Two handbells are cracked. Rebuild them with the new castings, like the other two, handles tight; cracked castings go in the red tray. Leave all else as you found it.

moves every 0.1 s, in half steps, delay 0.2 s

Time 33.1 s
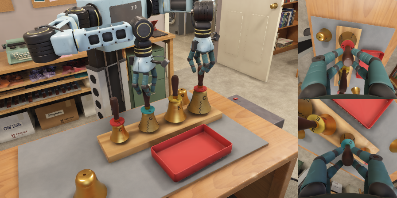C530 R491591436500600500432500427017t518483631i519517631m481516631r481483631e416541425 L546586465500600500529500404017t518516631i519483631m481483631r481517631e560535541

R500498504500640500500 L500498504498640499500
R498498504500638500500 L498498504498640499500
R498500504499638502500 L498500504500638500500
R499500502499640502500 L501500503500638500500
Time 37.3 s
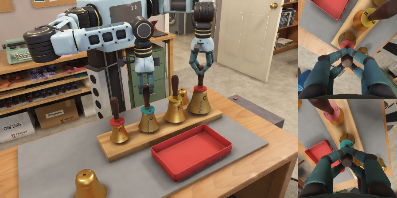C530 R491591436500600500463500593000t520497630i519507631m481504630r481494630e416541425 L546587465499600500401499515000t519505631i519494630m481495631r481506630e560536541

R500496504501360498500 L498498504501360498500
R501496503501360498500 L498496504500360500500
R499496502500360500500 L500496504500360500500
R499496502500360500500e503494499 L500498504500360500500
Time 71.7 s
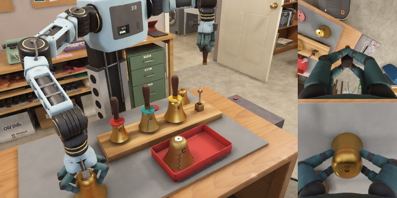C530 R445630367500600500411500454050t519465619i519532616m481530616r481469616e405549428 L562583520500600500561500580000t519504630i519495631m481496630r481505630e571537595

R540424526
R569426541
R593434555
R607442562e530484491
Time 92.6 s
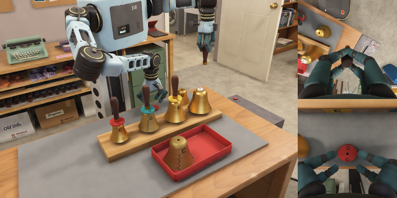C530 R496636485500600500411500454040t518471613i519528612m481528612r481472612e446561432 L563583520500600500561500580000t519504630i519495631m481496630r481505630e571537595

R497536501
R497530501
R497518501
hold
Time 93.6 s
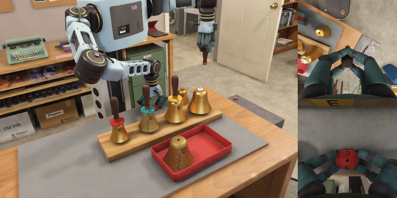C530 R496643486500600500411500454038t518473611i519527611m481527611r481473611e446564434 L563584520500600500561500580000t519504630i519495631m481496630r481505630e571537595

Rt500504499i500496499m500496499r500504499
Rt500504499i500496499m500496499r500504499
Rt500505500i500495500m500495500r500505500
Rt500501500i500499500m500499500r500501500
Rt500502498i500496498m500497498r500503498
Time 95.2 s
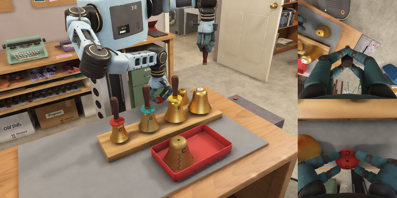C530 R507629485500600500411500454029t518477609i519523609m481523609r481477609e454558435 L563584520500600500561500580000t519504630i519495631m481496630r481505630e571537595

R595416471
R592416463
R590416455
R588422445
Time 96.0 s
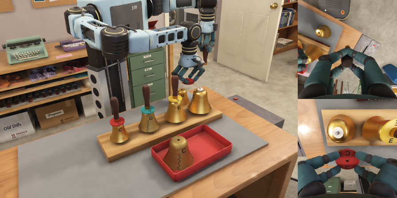C530 R539603472499600500411500454029t518477609i519523609m481523609r481477609e470546443 L563584520500600500561500580000t519504630i519495631m481496630r481505630e571537595

R525522470
R508520486
hold
hold
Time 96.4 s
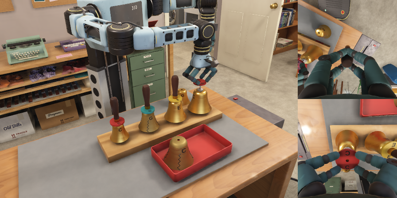C530 R547603465500600501411500454029t518477609i519523609m481523609r481477609e473546445 L563584520500600500561500580000t519504630i519495631m481496630r481505630e571537596

hold
hold
R498500499
hold
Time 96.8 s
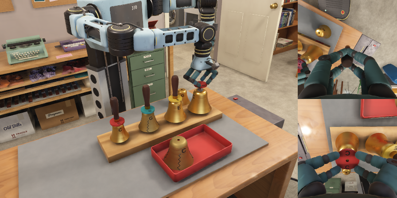C530 R547604464500600500411500454029t518477609i519523609m481523609r481477609e472546445 L563584520500600500561500580000t519504630i519495631m481496630r481505630e571537596

R497502501
hold
R497506501
R496510500
R496512500
R496514500
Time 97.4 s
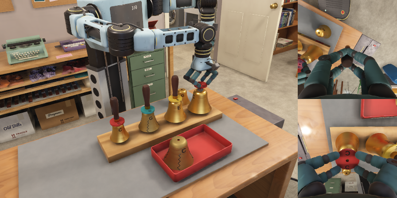C530 R547606464500600500411500454029t518477609i519523609m481523609r481477609e473547446 L563584520500600500561500580000t519504630i519495631m481496630r481505630e571537596

R497514501
R497514501
R497512501
R498510499
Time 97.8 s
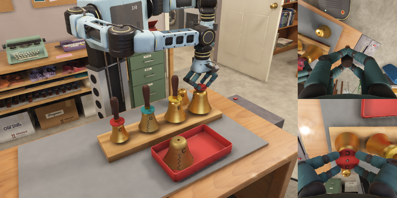C530 R547608464500600500411500454029t518477609i519523609m481523609r481477609e473548446 L563584520500600500561500580000t519504630i519495631m481496630r481505630e571537596

hold
hold
hold
R498498499
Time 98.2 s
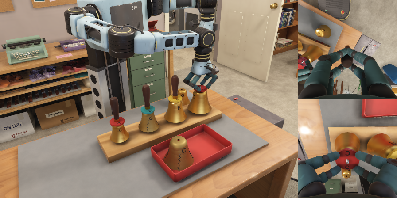C530 R547609464500600500411500454029t518477609i519523609m481523609r481477609e473548446 L563583520500600500561500580000t519504630i519495631m481496630r481505630e571537596

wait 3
R496500500
hold
Rt500503499i500495498m500495498r500505498
R497498501t500501500i500499500m500499500r500501500
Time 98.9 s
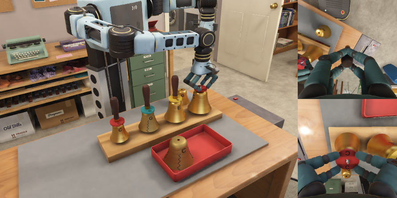C530 R547609464500600500411500454029t518477609i519523609m481523609r481477609e473548446 L563583520500600500561500580000t519504630i519495631m481496630r481505630e571537596

R497492501t500498500i500501500m500502500r500498500
R497482501t500497501i500503501m500503501r500497501
R496466500t500495503i500505503m500505503r500495503
R490446497t500495503r500495503
R479428493t500497503 L496498495
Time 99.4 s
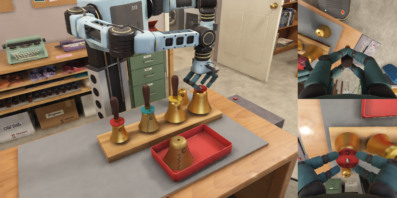C530 R547607464500600500411500454034t518475610i519525610m481525610r481475610e473547446 L563584520500600500561500580000t519504630i519495631m481496630r481505630e571537596

R457412486 L492496485
R438404480i500501501m500501501r500499501 L487496466500498500500
R418404474 L479492441
R407412470 L472492417500496500500
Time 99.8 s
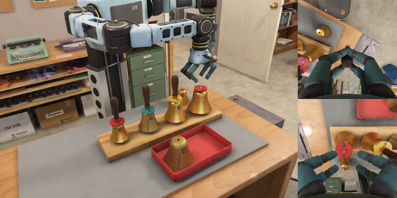C530 R541594463501600500411501454040t518472613i519528612m481528612r481472612e468542440 L562583518500600500560500580000t519504630i519495631m481496630r481505630e571537593

R394432466 L465488392
R384452463 L460488376498494499500
R376466461 L457488368498494499500
R371474460 L457486365498494499500
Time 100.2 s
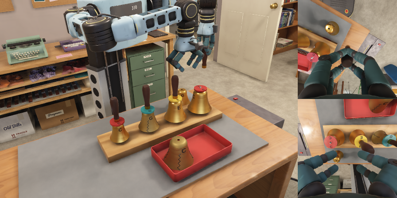C530 R525581458501600500411501454041t518472613i519529613m481528613r481471613e454537431 L557582501499600500559500581000t519504630i519495631m481496630r481505630e572536576

R370478462 L457486365499494497500
R377480463 L457488368498494499500
R390484468 L461498382
R408486473 L468508403496496498500
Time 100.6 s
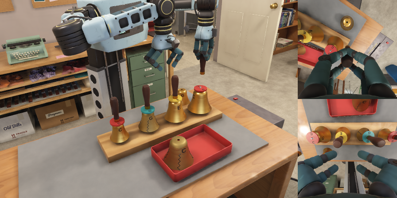C530 R502577451502600500411501454041t518472613i519529613m481528613r481471613e433537425 L550580476499600501555499583000t519504630i519495631m481496630r481505630e566534553

R429490480 L480522437
R452492488 L490528467
R472494496 L498522487
R488496501499500502500
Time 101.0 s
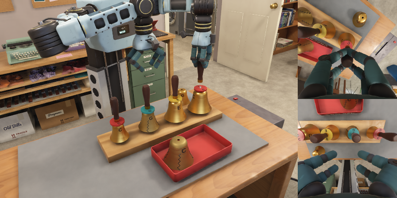C530 R491575447501600500411501454041t518472613i519529613m481528613r481471613e420537425 L546583465500600501554499584000t519504630i519495631m481496630r481505630e560535541

hold
hold
hold
hold
L500498504
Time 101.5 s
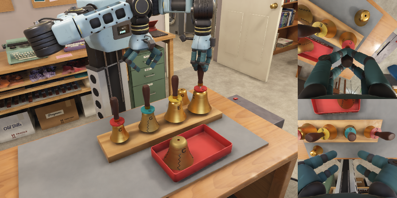C530 R489575447500600500411500454041t518472613i519529613m481528613r481471613e418536425 L546584465500600500554500584000t519504630i519495631m481496630r481505630e559536540

R502498505 L501498507
hold
L502498505
hold
hold
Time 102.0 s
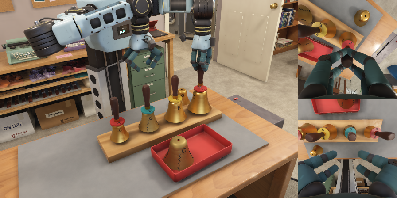C530 R490575447500600500411500454041t518472613i519529613m481528613r481471613e419536425 L546584465500600500554500584000t519504630i519495631m481496630r481505630e560536541

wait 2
L501500503
L501502503
L501508503
L501510503
L500512504
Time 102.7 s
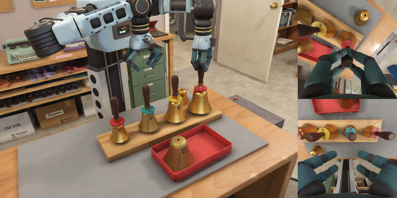C530 R490575447500600500411500454041t518472613i519529613m481528613r481471613e419536425 L547585465500600500554500584000t519504630i519495631m481496630r481505630e560536541

L498510504
hold
hold
L501500503
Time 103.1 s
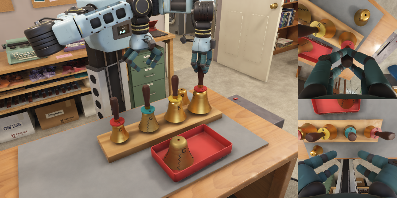C530 R490575447500600500411500454041t518472613i519529613m481528613r481471613e419536425 L547587465500600500554500584000t519504630i519495631m481496630r481505630e560537541

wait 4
L499502502
hold
hold
L501502503500546500500
L501502503500592500500
L501502503500626500500
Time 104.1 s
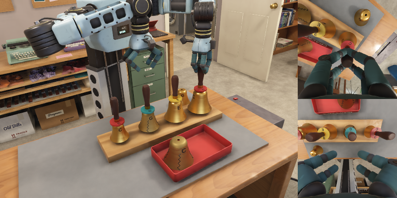C530 R490575447500600500411500454041t519472613i519529613m481528613r481471613e419536425 L547587465500600500559500581000t519504630i519495631m481496630r481505630e560537541

L499502502500638500500
L499502502500642500500
L498502504500642500500
L498502504500644500500
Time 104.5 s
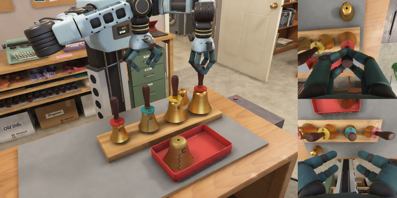C530 R490575447500600500411500454041t519472613i519529613m481528613r481471613e419536425 L547587465500600500598500520000t519504630i519495631m481496630r481505630e560537541

L500502504498644499500
L501502503498644499500
L501502503498644499500
L499502502500644500500
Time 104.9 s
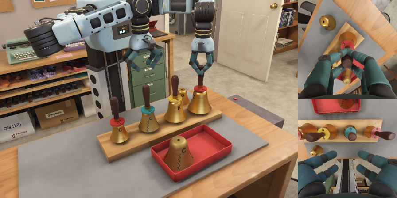C530 R490575447500600500411500454041t519472613i519529613m481528613r481471613e419536425 L547587465500600500581500441000t519504630i519495631m481496630r481505630e560537541

L498502504500644500500
L498502504500642500500
L500502504500642500500
L500502504498644499500
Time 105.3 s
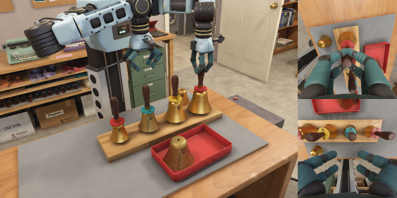C530 R490575447500600500411500454041t519472613i519529613m481528613r481471613e419536425 L547587465500600500512500401000t519504630i519495631m481496630r481505630e560537541

L501502503498644499500
L499502502500644500500
L499502502500644500500
L498502504500644500500
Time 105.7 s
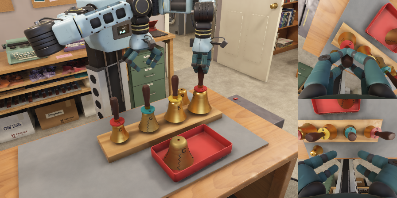C530 R490575447500600500411500454041t519472613i519529613m481528613r481471613e419536425 L547587465500600500436500424000t519504630i519495631m481496630r481505630e560537541

L500502504500644500500
L500502504500644500500
L500502504500644500500
L501502503500644500500
